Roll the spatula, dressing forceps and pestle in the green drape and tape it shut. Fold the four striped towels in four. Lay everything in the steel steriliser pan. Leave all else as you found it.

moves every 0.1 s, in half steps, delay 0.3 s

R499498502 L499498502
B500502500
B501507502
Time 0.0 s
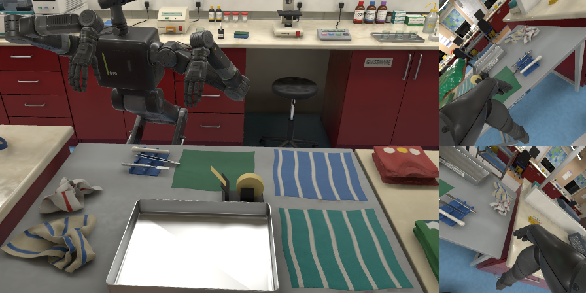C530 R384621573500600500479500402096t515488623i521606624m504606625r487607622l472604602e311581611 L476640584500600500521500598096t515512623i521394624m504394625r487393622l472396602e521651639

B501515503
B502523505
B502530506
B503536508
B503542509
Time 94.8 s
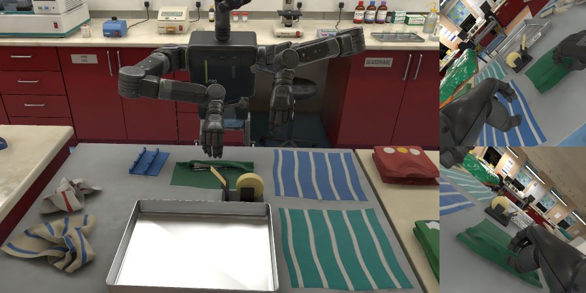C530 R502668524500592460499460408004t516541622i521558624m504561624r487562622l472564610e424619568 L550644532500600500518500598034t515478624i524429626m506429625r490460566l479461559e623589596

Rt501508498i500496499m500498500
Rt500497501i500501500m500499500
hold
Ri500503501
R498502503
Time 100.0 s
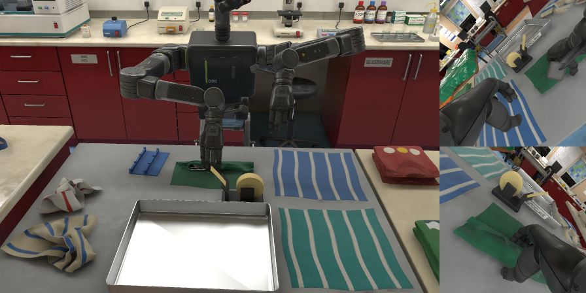C530 R500674521500600499495499400061t515509624i521585625m504585626r488585622l473587610e425618567 L550644532500600500518500598034t515478624i524429626m506429625r490460566l479461559e623589596

R499496497t500503500i500497500m500498500r500495500l500495499
R499498497t500507499i500495500m500496500r500496500l500496500
R498498496t500507500m500497500
Rt500502500m500496500
R497498498m500499500l500497500
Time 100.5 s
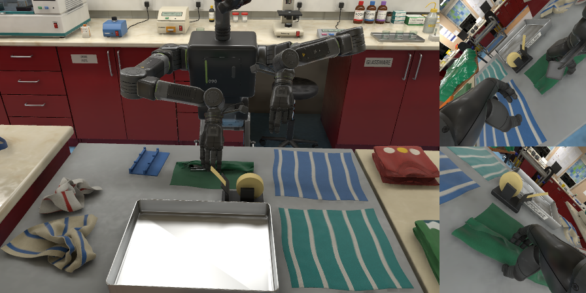C530 R501674519500600499495499400051t515515624i521581625m504582625r487578622l473580609e425618567 L550644532500600500518500598034t515478624i524429626m506429625r490460566l479461559e623589596

R499498497t500505499i500496499m500499500
R499498497t500510499i500495499m500498500r500498499
Rt500511499i500494500l500499500
Rt500511499i500494500m500498500l500499500
Rt500512498i500493499m500497499r500499500l500498500
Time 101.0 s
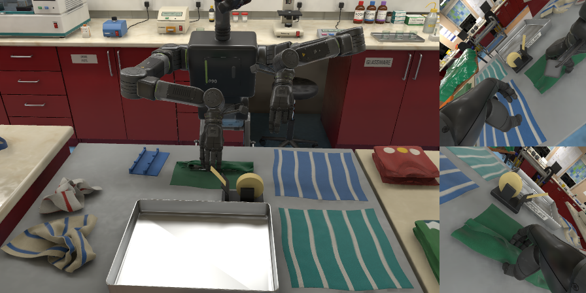C530 R500674518500600499495499400044t515518624i521576625m504578625r488577622l473576609e425618567 L550644532500600500518500598034t515478624i524429626m506429625r490460566l479461559e623589596

Ri500492499l500498500
R497500501m500496500
hold
hold
R498498503l500499500
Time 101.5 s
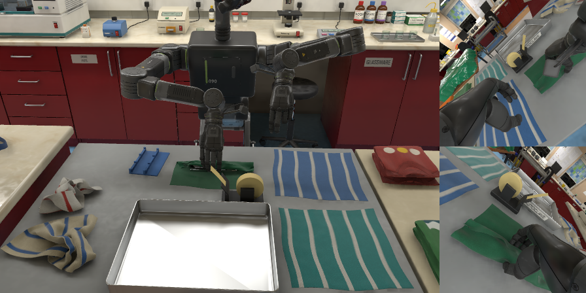C530 R501674518500600499495499400042t515520624i521576625m504577625r488576621l472573609e425618567 L550644532500600500518500598034t515478624i524429626m506429625r490460566l479461559e623589596

R499496506t501513498m500496499
R498496511
R498496515
R498496520
R500498523
R499498525
